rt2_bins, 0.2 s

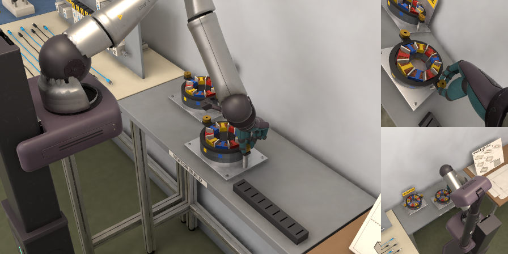R 492 -150 937, 0 1 -100, 91 41 1, 17, tips 15 29 125, 24 63 125, 6 60 125, -10 43 56, -22 42 51. Base. Camera -268 -969 1806, 46 67 -58, 81 -58 -2

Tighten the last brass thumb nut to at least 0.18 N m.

0 128 128 128 127 129 40 248 128 128 128 128 128 128 128 129 128 128 128 128 128 128 128 128 128 128
